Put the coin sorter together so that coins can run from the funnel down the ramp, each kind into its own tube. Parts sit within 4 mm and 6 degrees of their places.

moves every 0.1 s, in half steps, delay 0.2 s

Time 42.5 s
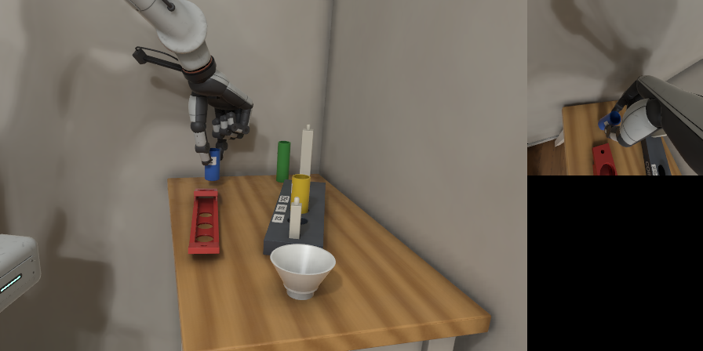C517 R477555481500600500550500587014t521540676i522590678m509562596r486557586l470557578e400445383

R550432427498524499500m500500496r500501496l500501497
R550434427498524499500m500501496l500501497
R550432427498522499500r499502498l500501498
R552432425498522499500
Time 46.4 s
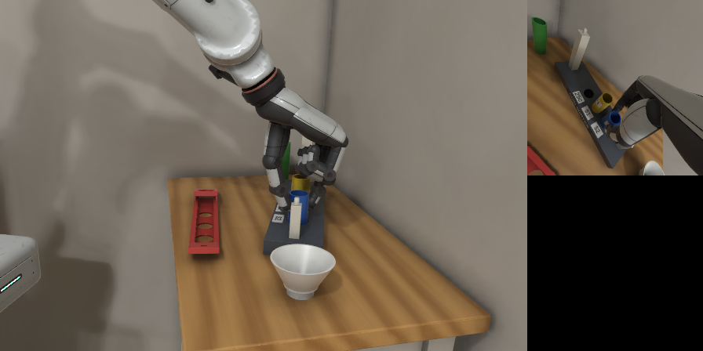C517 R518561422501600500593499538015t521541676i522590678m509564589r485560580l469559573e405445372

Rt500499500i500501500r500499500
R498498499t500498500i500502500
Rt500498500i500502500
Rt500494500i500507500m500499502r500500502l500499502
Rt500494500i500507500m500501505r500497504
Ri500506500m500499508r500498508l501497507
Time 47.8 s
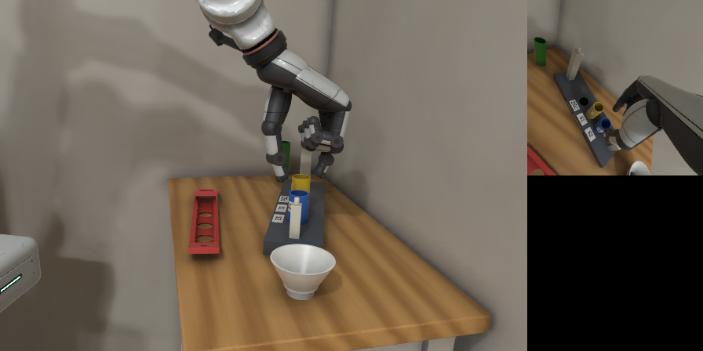C517 R518542424501600501593499538028t521532676i522601678m509562604r486557592l470555584e398443370

R494476609502484501500t500499501i500501500l501500501
R491484612502484501500
R492484610502484501500
R494484610502484501500
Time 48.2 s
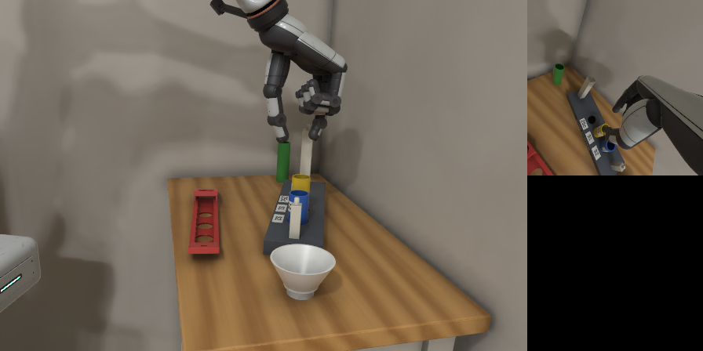C517 R517534445501600499588500548025t521534676i522599678m509562605r486557594l470556585e404445377

R494484610502486501500
R492484610502486499500
R492484610502484499500
R494486610502484501500
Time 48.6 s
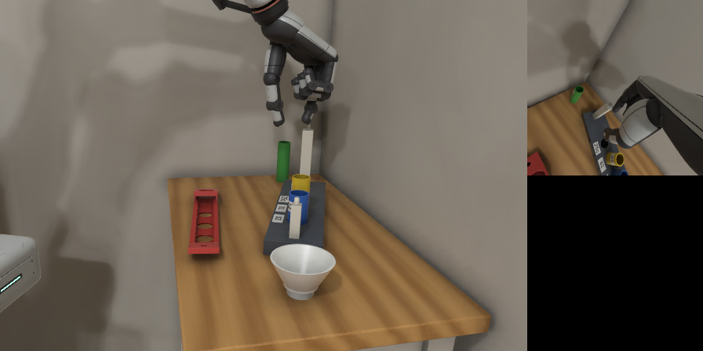C517 R516531470500600499582501557027t521533677i522600678m509562605r486557594l470556585e411450387

R495494607504486501500
R494524586504488499500
R497556555502492499500
R499568527502496499500
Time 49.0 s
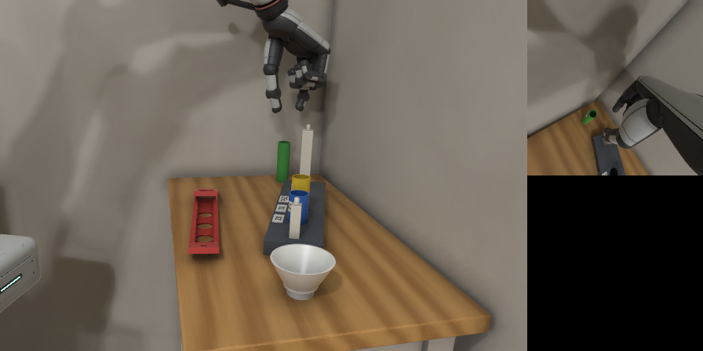C517 R515530493499600499575501566027t521533677i522600678m509562605r486557594l470556585e418458399

R498562506
R499542498504500499500
R499526496
R499512496
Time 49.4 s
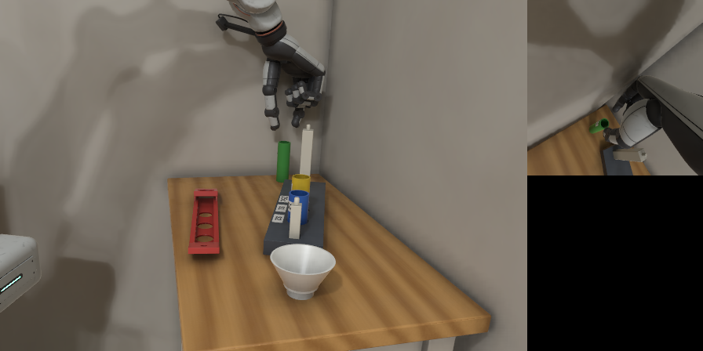C517 R515543499500600499573501568027t521533677i522600678m509562605r486557594l470556585e421461402

hold
R499498498
hold
hold
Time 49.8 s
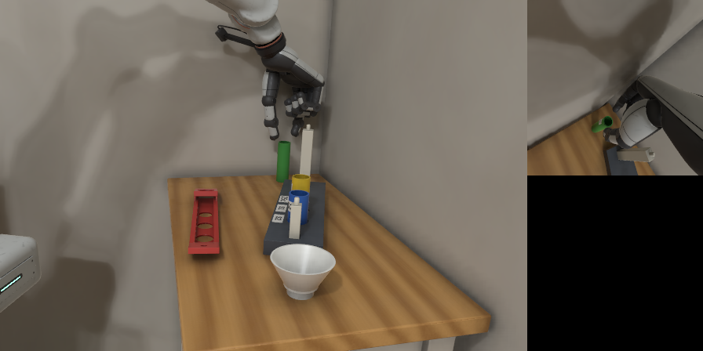C517 R515546499500600500573500568027t521533677i522600678m509562605r486557594l470556585e421461402

R498514499
R498530499
R496540499
R498534499t500504500i500498500
R498522499t500510500i500492500
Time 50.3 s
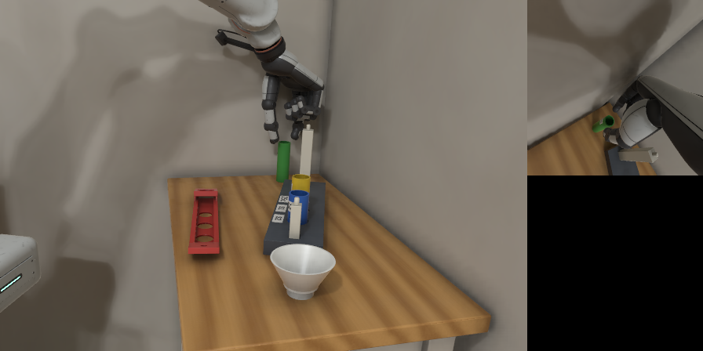C517 R515551499500600500573500568027t521533677i522600678m509562605r486557594l470556585e422462403

R499514498t500512500i500489500
R497506497t500505500i500489500
Rt500504500i500495500
Rt500503499i500498499
